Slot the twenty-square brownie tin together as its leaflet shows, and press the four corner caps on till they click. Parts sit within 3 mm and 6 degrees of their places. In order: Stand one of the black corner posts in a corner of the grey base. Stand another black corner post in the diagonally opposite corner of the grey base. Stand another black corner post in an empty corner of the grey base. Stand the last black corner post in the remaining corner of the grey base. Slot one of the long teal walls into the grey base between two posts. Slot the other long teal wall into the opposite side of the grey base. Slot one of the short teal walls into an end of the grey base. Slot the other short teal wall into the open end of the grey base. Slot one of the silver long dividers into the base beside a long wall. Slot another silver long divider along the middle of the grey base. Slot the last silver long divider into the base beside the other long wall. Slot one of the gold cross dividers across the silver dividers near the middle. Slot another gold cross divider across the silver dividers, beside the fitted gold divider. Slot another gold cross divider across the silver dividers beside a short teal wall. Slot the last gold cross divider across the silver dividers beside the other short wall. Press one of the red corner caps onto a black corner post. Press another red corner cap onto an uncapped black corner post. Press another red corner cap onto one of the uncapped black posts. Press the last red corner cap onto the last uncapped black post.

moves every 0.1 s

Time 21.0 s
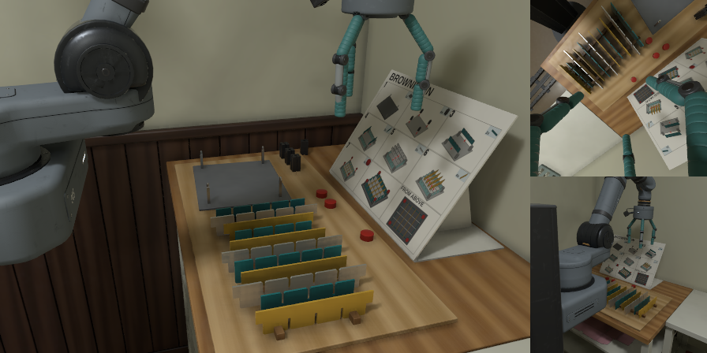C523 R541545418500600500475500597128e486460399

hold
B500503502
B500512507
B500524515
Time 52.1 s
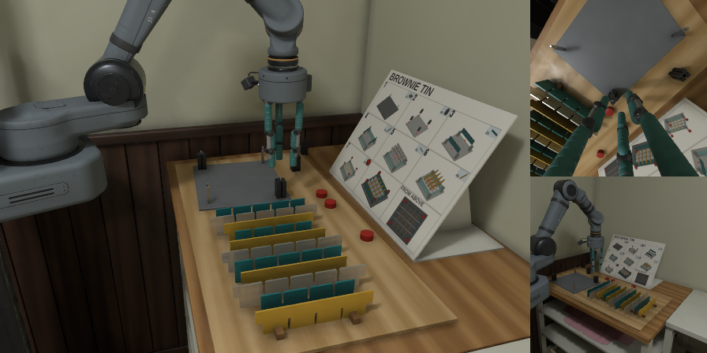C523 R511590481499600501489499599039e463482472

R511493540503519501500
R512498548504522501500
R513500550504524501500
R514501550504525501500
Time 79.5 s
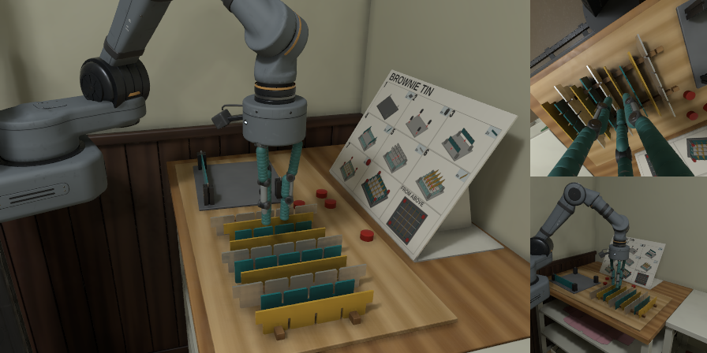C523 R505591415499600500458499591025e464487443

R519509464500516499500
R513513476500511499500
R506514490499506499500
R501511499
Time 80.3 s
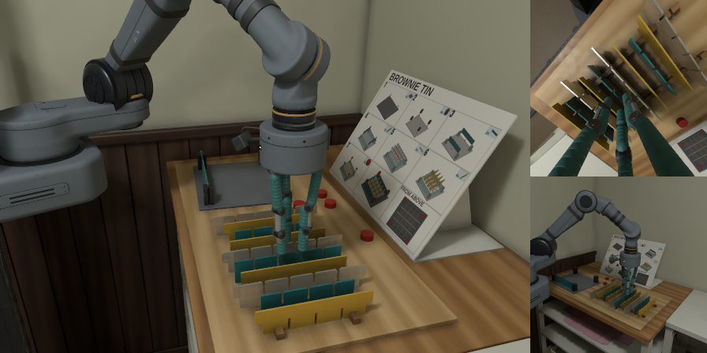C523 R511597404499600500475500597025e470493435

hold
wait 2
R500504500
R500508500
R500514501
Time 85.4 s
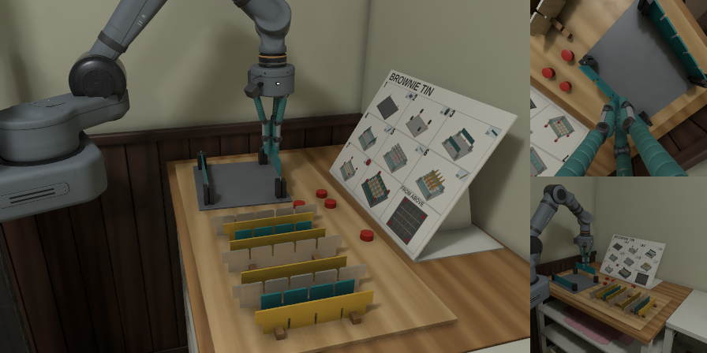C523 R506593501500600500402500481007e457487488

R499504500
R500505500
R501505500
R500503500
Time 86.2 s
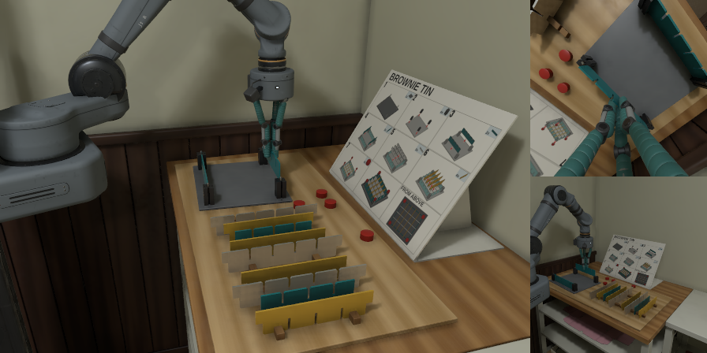C523 R505595501500600499402500481007e458488489

R500510500
R500515500
R500517500
R500515500
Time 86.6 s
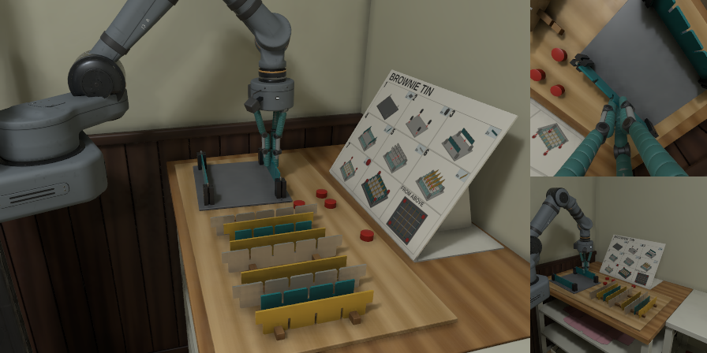C523 R506601501500600499402500481007e461490490

R500512500
R500506500
hold
hold
hold
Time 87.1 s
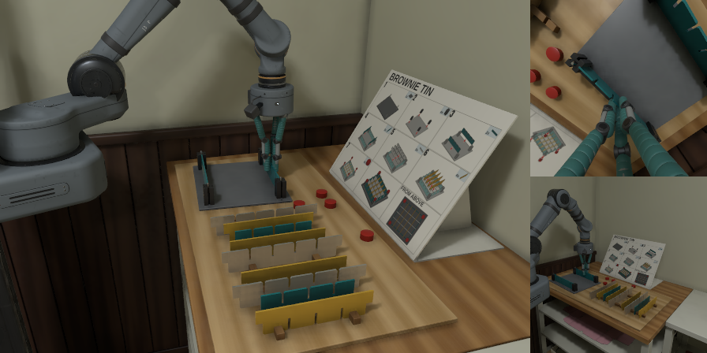C523 R505604501500600499402500481007e462492490

R500500500500500500514
hold
hold
hold
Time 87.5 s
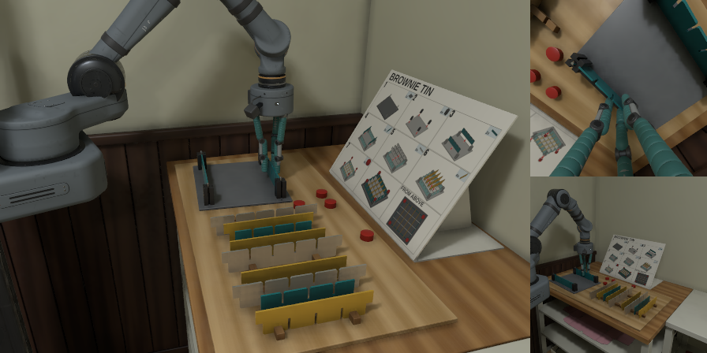C523 R505604501500600499402500481020e462492490

hold
hold
R500497500
R500491500
R500481499
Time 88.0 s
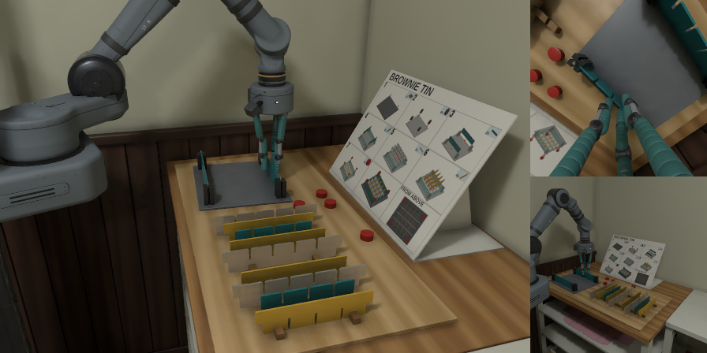C523 R506603501500600499402500481021e461491490

R500471497500501500500
R501471488500505500503
R503481473500510501500
R504492460500514501500
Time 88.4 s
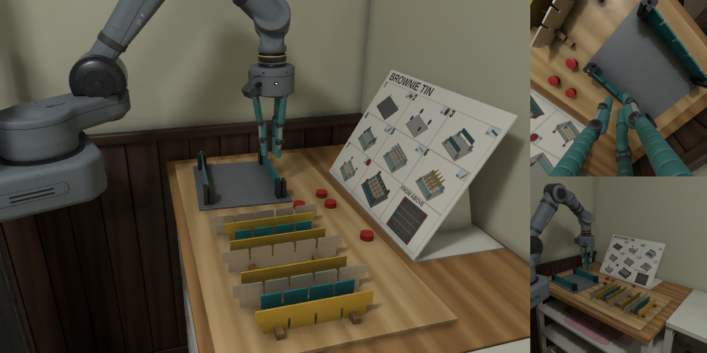C523 R506592497501600499401501486024e457486485

R505498452500517500500e502498478
R505500449500519500500e503500477
R505500449500519500500
R505500448500519500500
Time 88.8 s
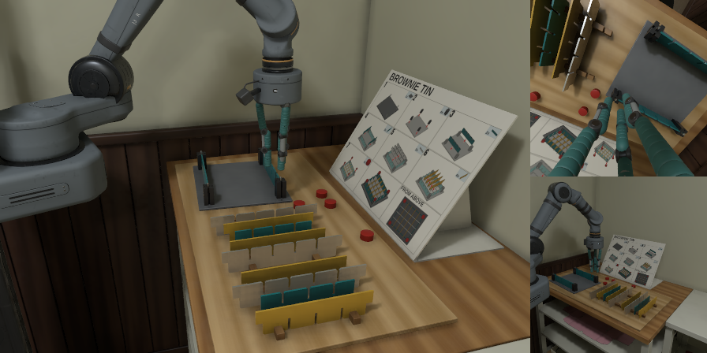C523 R508591474500600500401500516024e458485475

R506501447500519500500
R505500448499519500500
R505500449499518501500
R505500448500518500500
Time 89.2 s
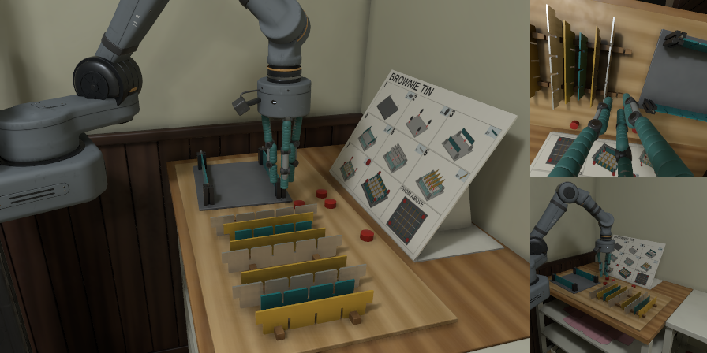C523 R510591451500600500410500543024e462485463

R505500448500519500500
R505500448499519500500
R505500448499519500500
R506500449500519500500
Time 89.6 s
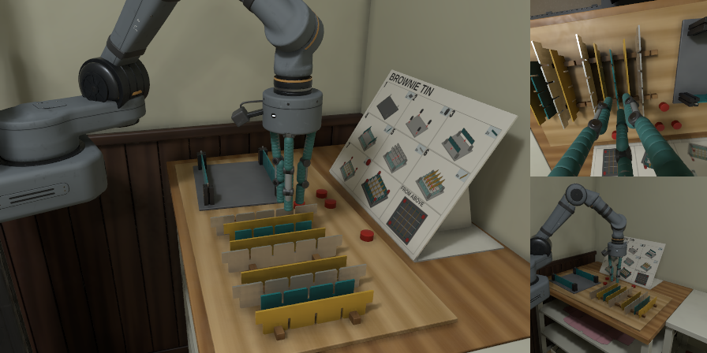C523 R512591430500600500423500564024e466487449

R506500448500519500500
R505500448499518500500
R505500448499518500500
R505500449500519499500
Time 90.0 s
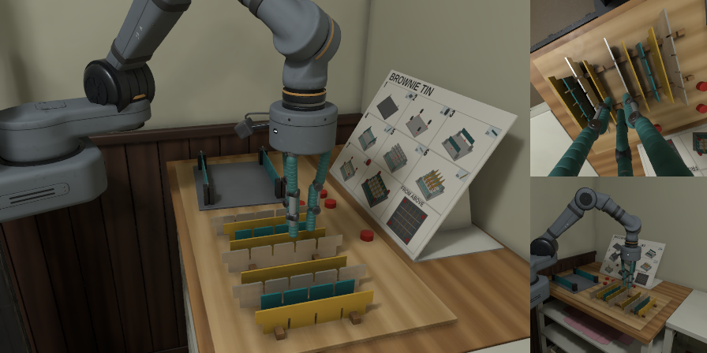C523 R515591405499600500448499585024e471491435

R505501449500519499500
R505503453499517499500
R504508461499513500500
R503513475500509500500
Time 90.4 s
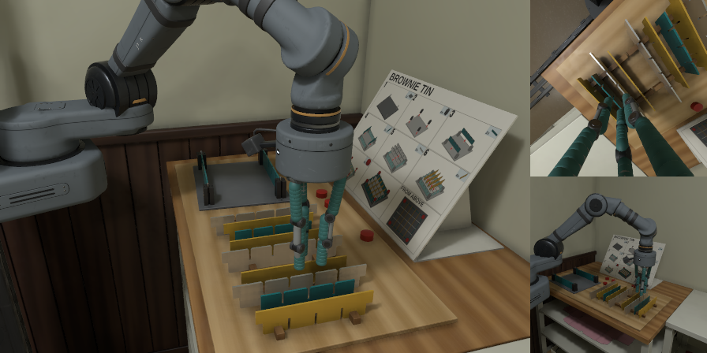C523 R516593385499600500471499596024e475497420

R502515489
R501511498499501499500e502508500
R500504501
hold
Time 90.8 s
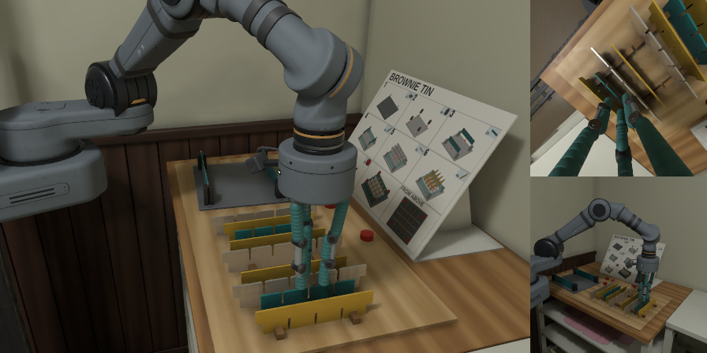C523 R517597382499600500475500597024e477500418

hold
hold
R500500500
hold
hold
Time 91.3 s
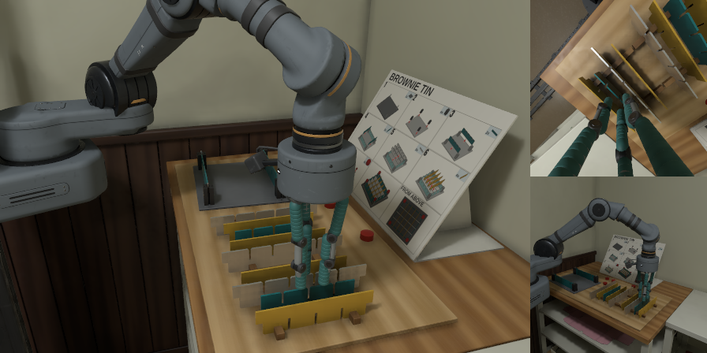C523 R517597382499600500475500597024e477500418

R500504500
R500509500
R500514500
R500517500
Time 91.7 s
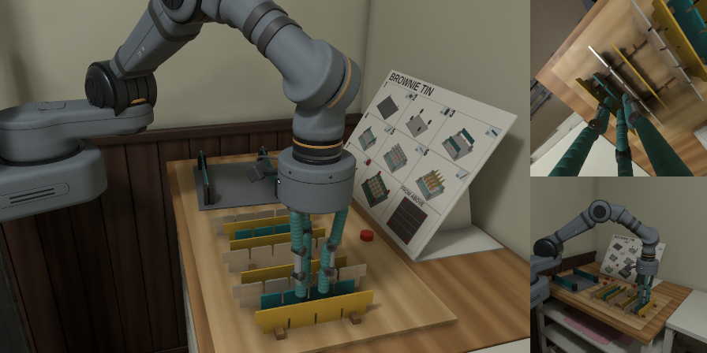C523 R517601382499600500475500597024e477502418

R500515500
R500510500500500500475
R500506500
hold
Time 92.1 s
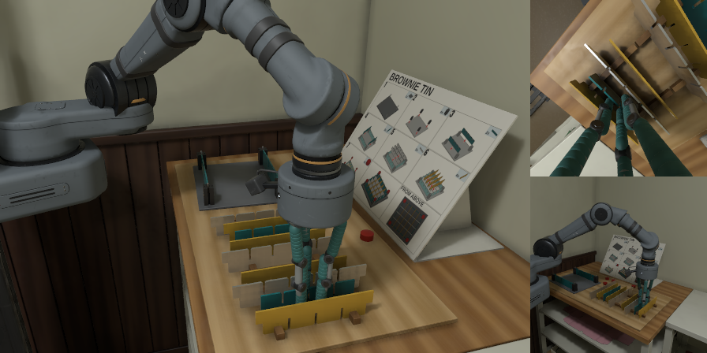C523 R517606382499600500475500597016e479504417

hold
hold
hold
R500494500
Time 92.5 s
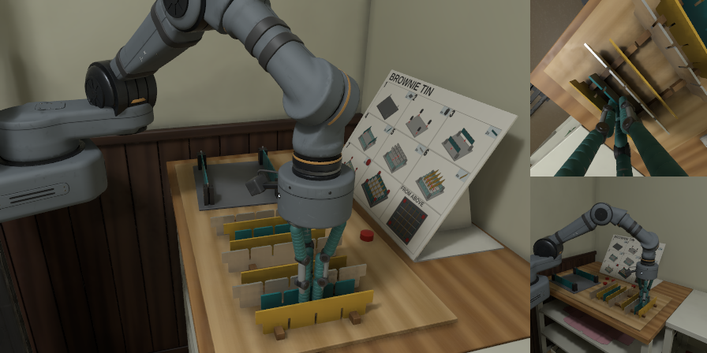C523 R517606382499600500475500597007e479504417

R500487500
R500476500
R499467502
R497465507
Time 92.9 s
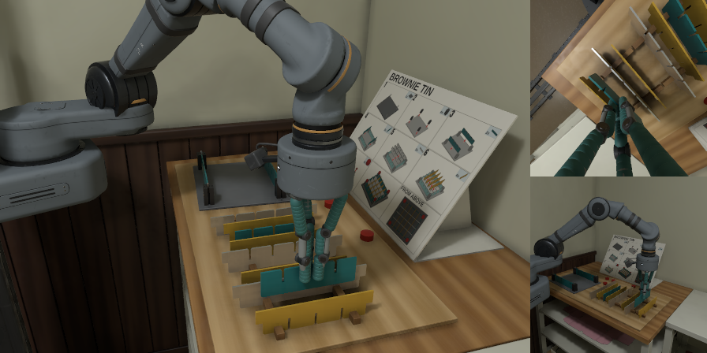C523 R517594382500600500475500597007e476499419

R495471515
R491484530
R488494543500501500500
R485499550
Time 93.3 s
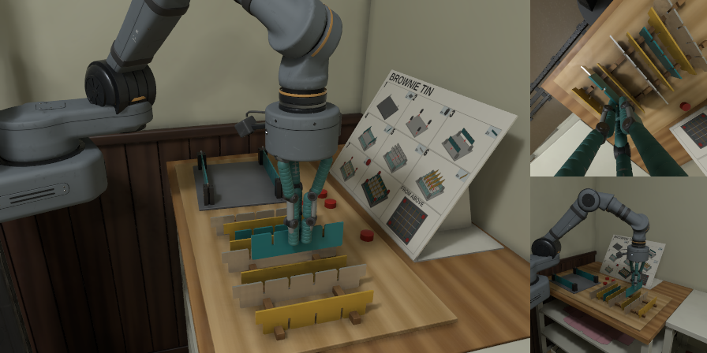C523 R513588397501600500476500597007e470492429

R484500551500501501500
R484500550
R485500550501501501500
R485500551
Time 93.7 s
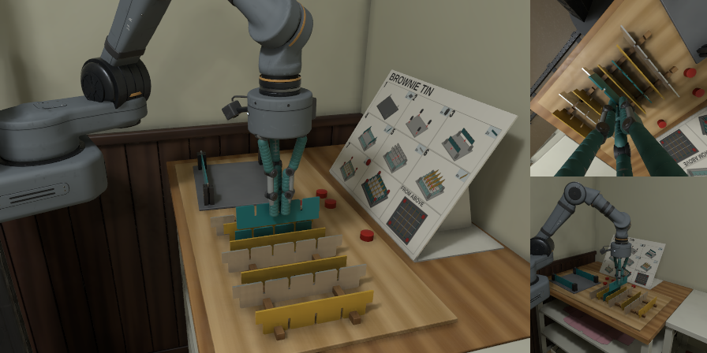C523 R506588419500600500477500597007e463486445

R484500551500501501500
R484499551500501501500
R484499551500501501500
R485500551501501501500
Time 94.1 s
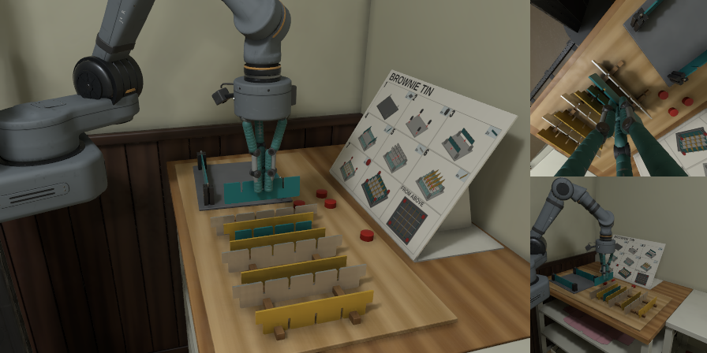C523 R499588442500600499478501598007e454482459

R485500551501501500500
R485500550500501500500e481497528
R484500549500501500500e481499527
R486502544e485500522
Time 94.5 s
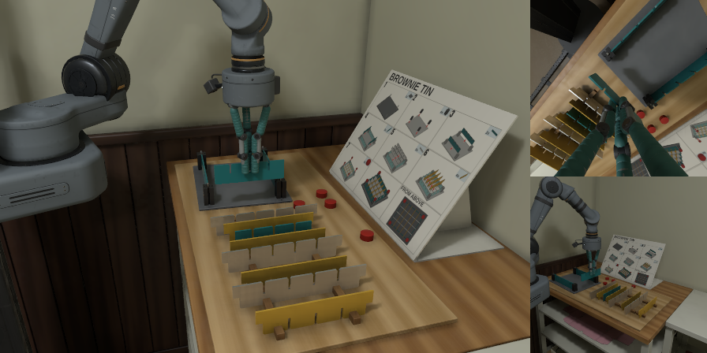C523 R492588463500600499480501598007e446480471

R489505536
R494510521501501501500
R498512508
R500508502
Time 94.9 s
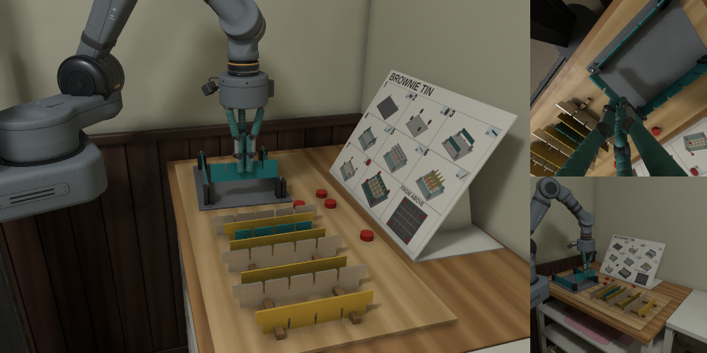C523 R490592471499600500481500598007e444481476

hold
hold
hold
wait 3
R500501499
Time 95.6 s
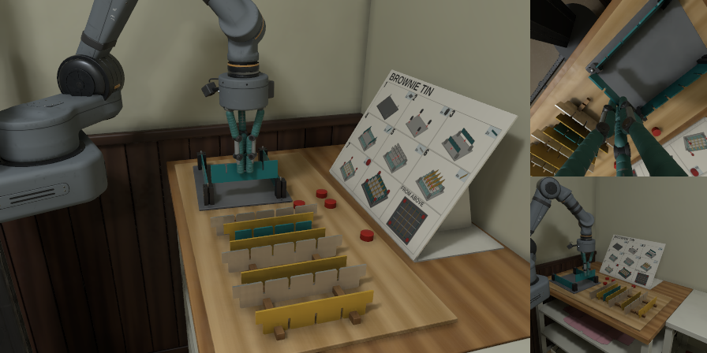C523 R490592471499600500481500598007e445481476

R500503499501500500500
R499504499
R500504500
R500505500
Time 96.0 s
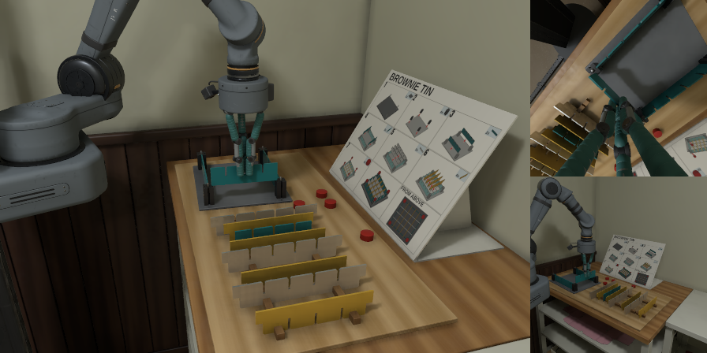C523 R490594471499600501481499598007e446482476

R500505500
hold
hold
hold
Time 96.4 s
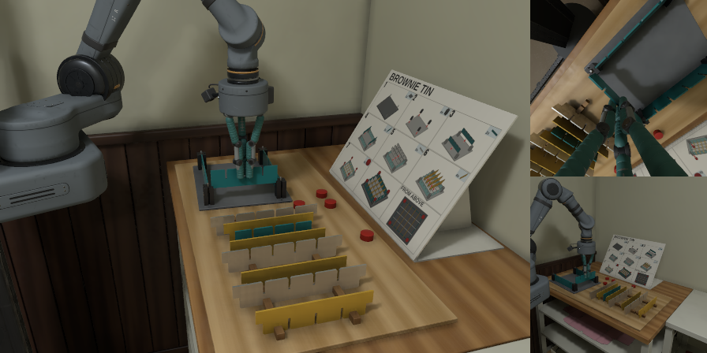C523 R490595471499600501481499598007e446482475

R500504500
R500510500
R500515500
R500517500
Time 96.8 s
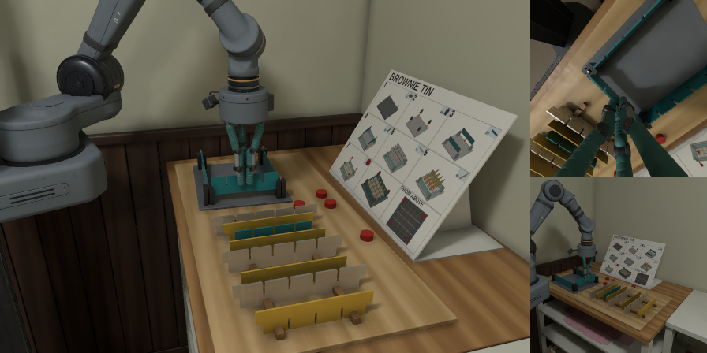C523 R490600471499600501481499598007e449484475

R499516501
R499512501
R500505500
hold
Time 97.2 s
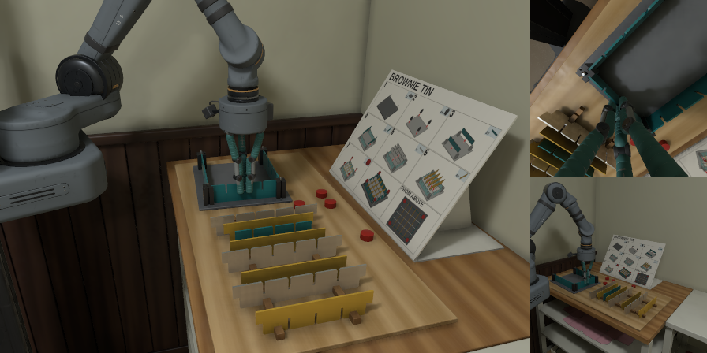C523 R490604471499600501481499598007e451486475

hold
R500500500
R500500500500500500515
hold
hold
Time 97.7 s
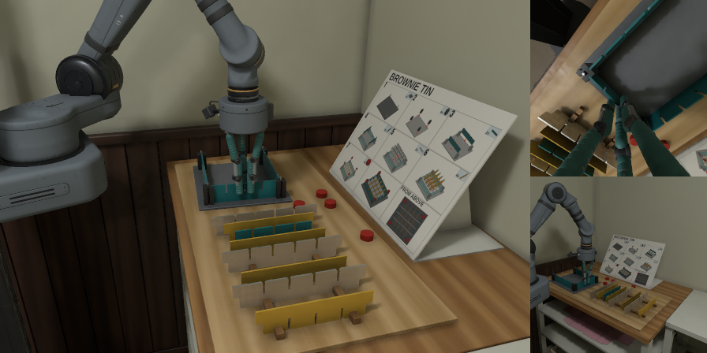C523 R490604471499600501481499598017e451486475

hold
hold
hold
hold
R500495500
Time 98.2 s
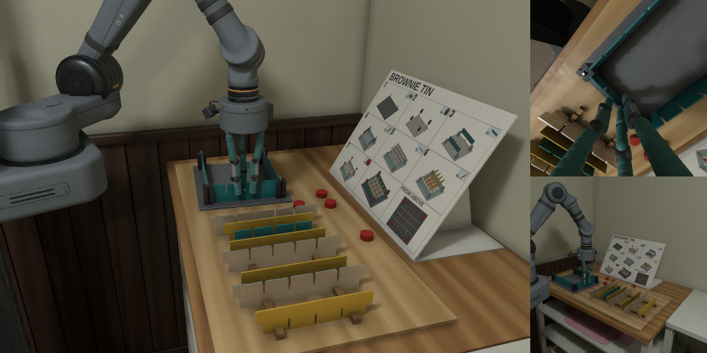C523 R490604471499600501481499598022e451486475

R500488500
R500477499
R502470495500499500503
R506475484
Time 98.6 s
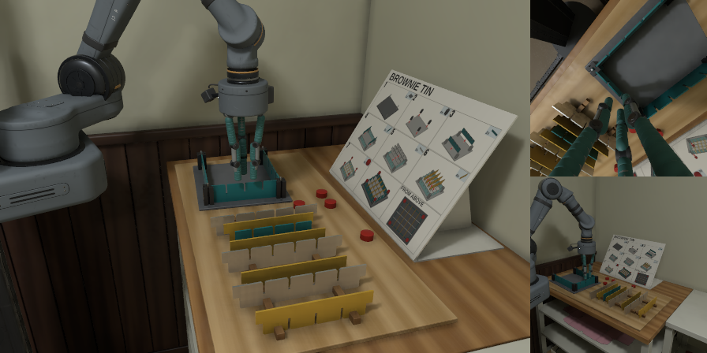C523 R490594469500600501480499598025e446482475

R510486471500499501500
R514495461500499501500
R516499455500498500500
R516500453
